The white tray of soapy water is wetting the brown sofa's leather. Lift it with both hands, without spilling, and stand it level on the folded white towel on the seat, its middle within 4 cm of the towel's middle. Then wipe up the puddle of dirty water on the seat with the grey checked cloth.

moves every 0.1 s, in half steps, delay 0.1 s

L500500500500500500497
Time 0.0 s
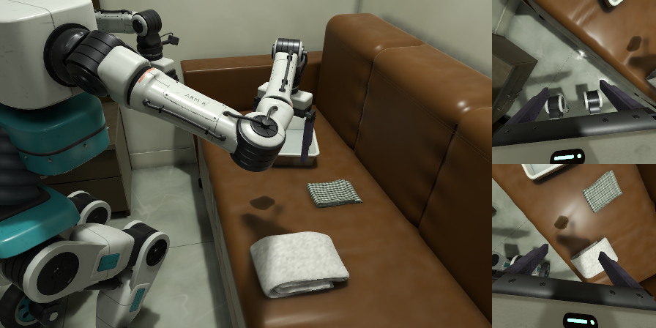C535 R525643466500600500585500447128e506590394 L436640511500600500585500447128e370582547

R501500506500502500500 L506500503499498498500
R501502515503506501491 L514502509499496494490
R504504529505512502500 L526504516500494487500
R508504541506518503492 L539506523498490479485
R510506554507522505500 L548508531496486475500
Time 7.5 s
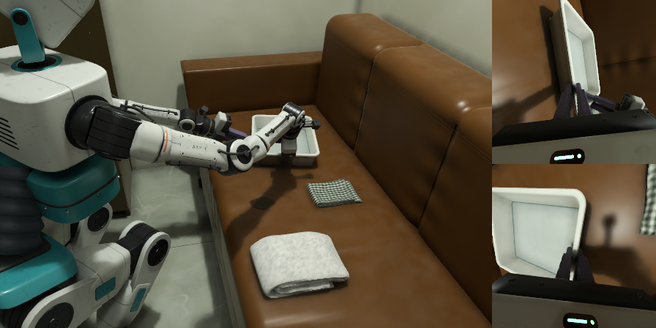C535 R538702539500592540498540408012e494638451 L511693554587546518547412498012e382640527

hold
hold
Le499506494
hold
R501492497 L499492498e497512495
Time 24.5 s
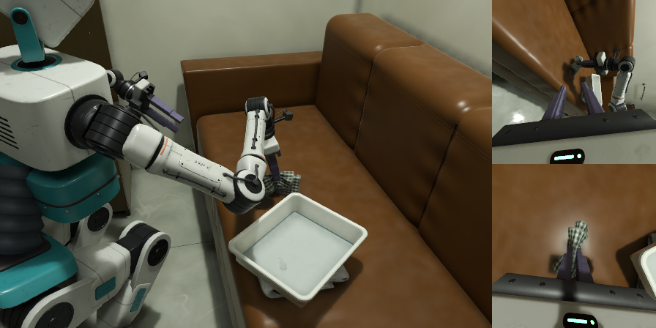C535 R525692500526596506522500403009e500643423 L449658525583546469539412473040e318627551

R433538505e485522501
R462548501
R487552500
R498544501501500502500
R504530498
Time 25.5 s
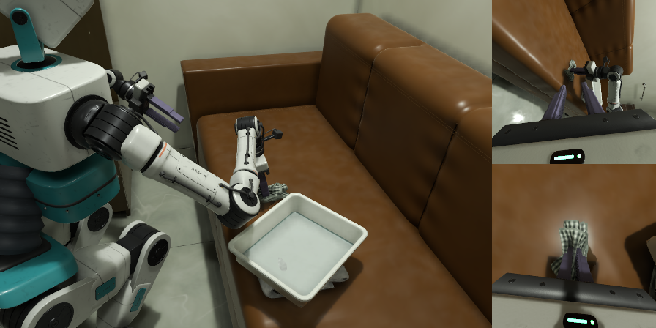C535 R520704493523597507522502403009e497648416 L449658525583546469539412473040e318627551

R513510399
R494510415
R478510440
R463510476
R456508511e497514520
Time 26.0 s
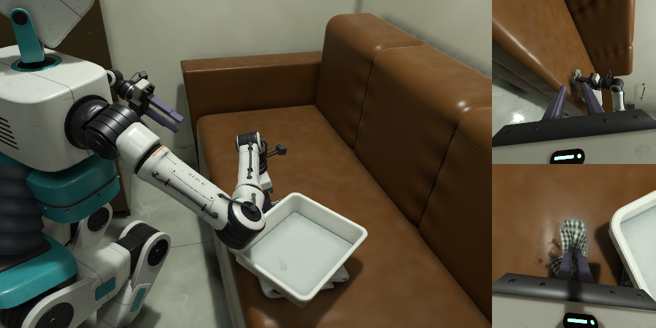C535 R520704473525597507522501403009e499640394 L449658525583546469539412473040e318627551

R452508552
R456508581
R470506594
R485506598
R502506582
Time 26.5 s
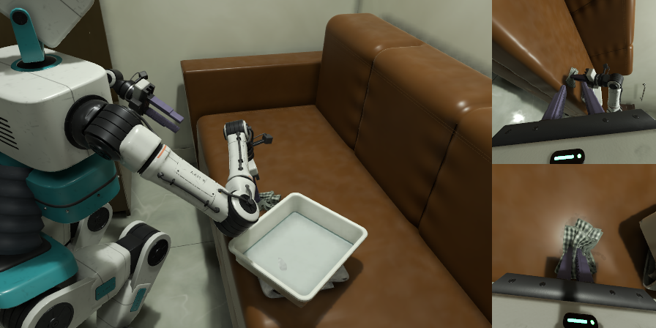C535 R511705490524597504522499402009e497648410 L449658525583546469539412473040e318627551

R516506557
R527506517
R531504482
R533506442
R533506415
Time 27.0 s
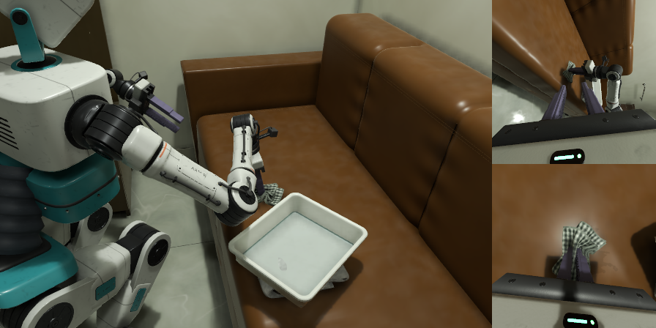C535 R516705497523597506522501403009e496649420 L449658525583546469539412473040e318627551

R525506401
R516506401e514458405
R503506419
R491506444
R481506481
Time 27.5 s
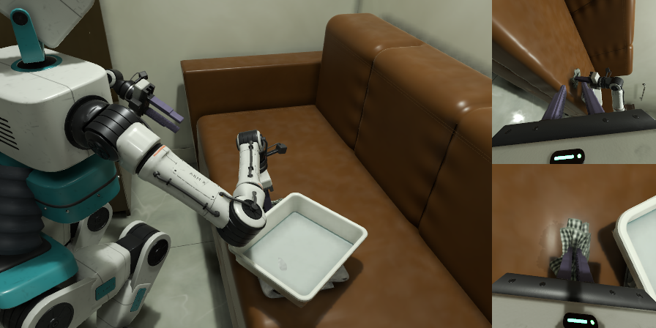C535 R521705475524597507522501403009e499641396 L449658525583546469539412473040e318627551

R473506517
R465506554
R466506583
R474506597
R481504598
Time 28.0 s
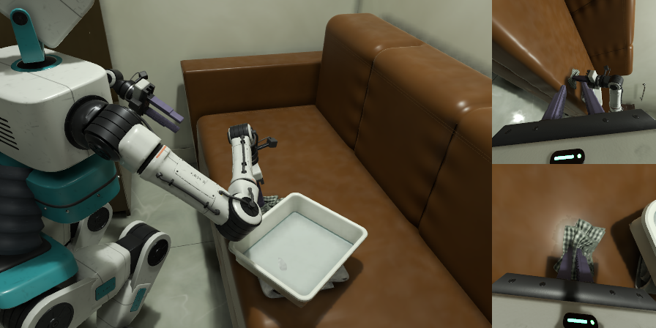C535 R514705486524597504522499402009e498646405 L449658525583546469539412473040e318627551

R492504581
R504504556
R507504530
hold
R500504504
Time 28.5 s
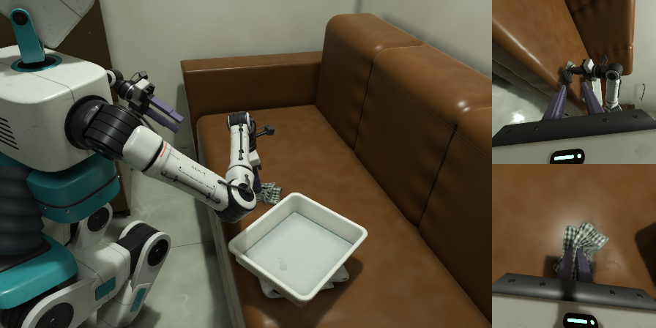C535 R513705501523597505522500402009e495650423 L449658525583546469539412473040e318627551

hold
hold
R499492503
R501476502
R504454500
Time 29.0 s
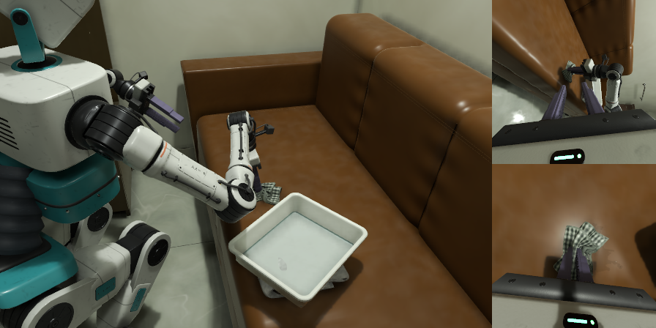C535 R513703501523597505522500402009e495650423 L449659525583546469539412473040e318627551

R513436500
R540442499499500498500
R568460496
R589480494501500497500
R597492495
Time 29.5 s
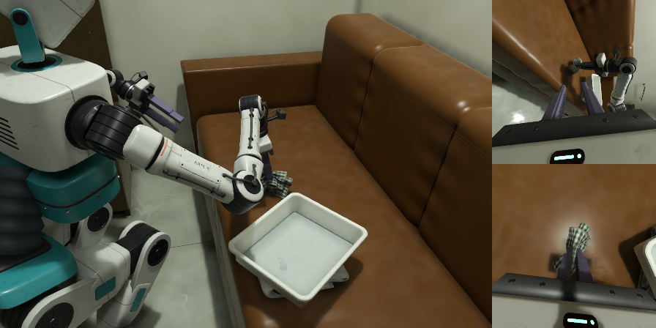C535 R524691500524597505522500402009e499644424 L449658525583546469539412473040e318627551

R598498494502500495500
R600498493e515472503
R600498493502500495500
R601498495502500495500
R599498496502500495500
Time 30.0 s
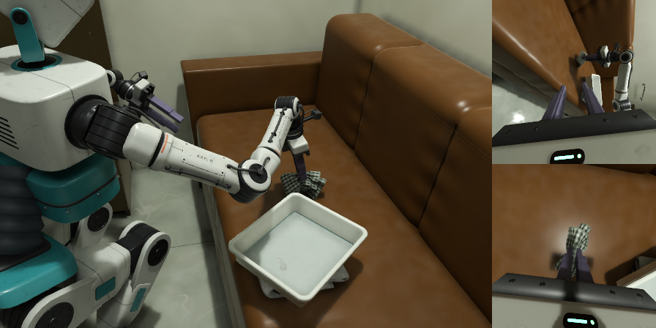C535 R554690499527596506522500402009e504636427 L449658525583546469539412473040e318627551

R597500495502500495500
R588512495
R572528496500498496500
R542544498
R518552500500500496500
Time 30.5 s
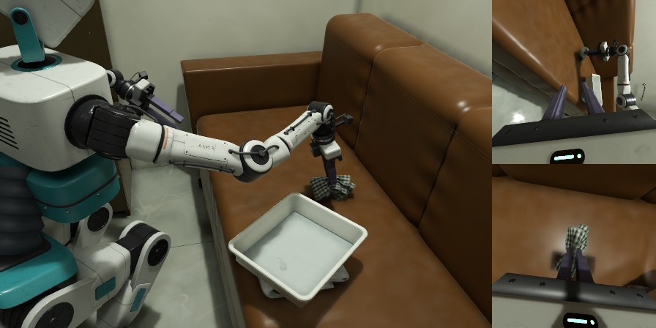C535 R575695497528596507522500403009e504630438 L449658525583546469539412473040e318627551

R505548502
R498536501
R497520499
R500508500
hold
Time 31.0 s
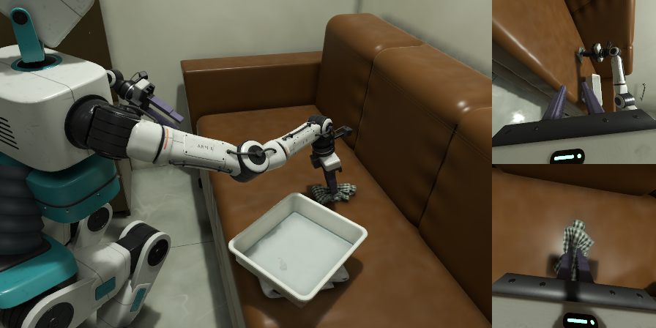C535 R575703497530595507522500402009e503633439 L449658525583546469539412473040e318627551

hold
R500502500500500500540
R500502500500500500540
R500502500500500500540
R500500500500500500540
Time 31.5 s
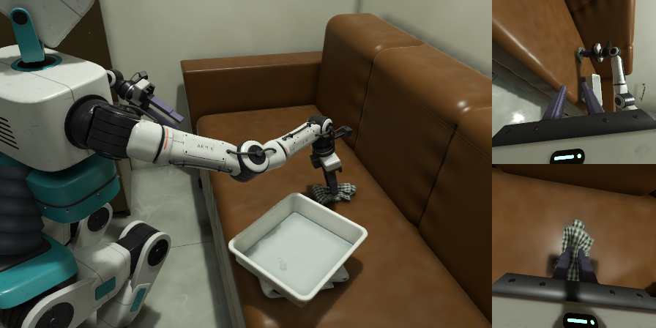C535 R575703497530595507522500402030e503633439 L449658525583546469539412473040e318627551

R500500500500500500529
hold
hold
hold
R500498500
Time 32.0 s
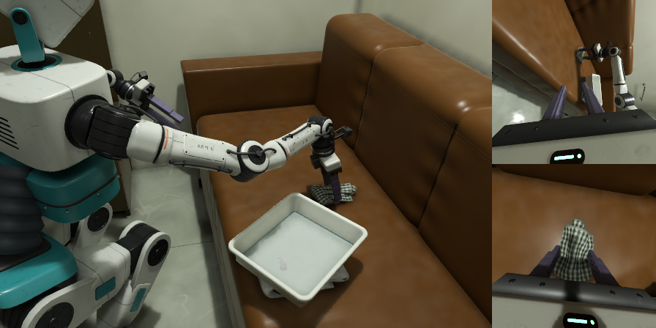C535 R575703497530595507522500402070e503633439 L449658525583546469539412473040e318627551

R500488500
R500474500
R500456500
R498440501
R488430506
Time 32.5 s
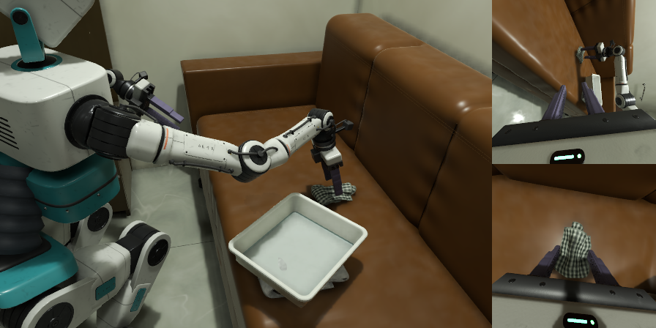C535 R575694498530595507522500403070e504631437 L449658525583546469539412473040e318627551

R477426512
R464426518
R456428523e508482498
R456436523
R461448520
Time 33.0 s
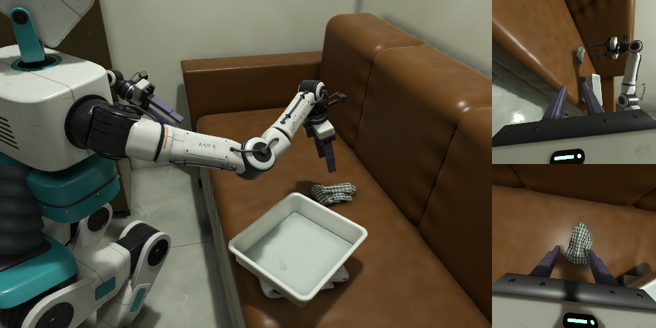C535 R567676502531595507522500402070e506628435 L449658525583546469539412473040e318627551

R470462516
R480474510
R491488505
hold
hold
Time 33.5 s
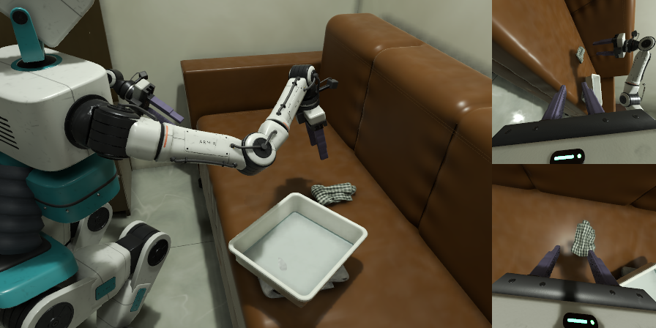C535 R561668505530595507522500402070e506626437 L449658525583546469539412473040e318627551

hold
hold
hold
hold
hold
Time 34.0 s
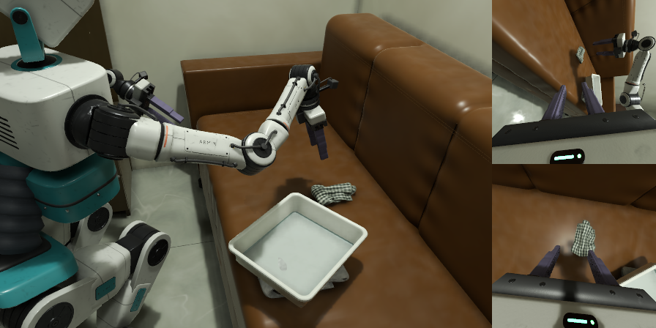C535 R561668505530595507522500403070e506626437 L449658525583546469539412473040e318627551

hold
hold
hold
hold
hold
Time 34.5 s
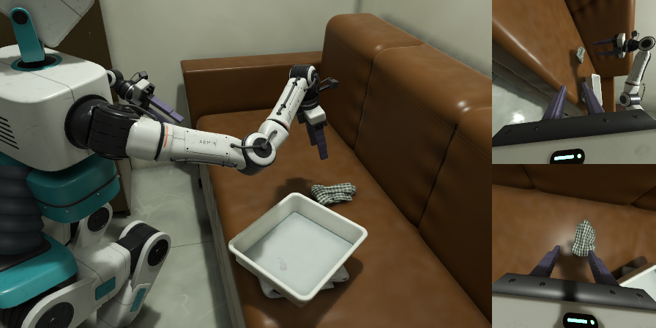C535 R561668505530595507522500403070e506626437 L449658525583546469539412473040e318627551

hold
hold
hold
hold
hold
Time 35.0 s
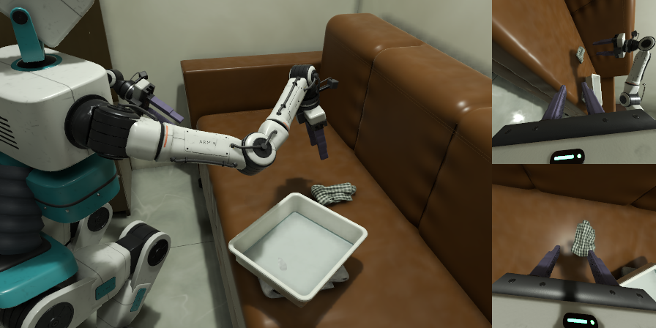C535 R561668505530595507522500403070e506626437 L449658525583546469539412473040e318627551

done
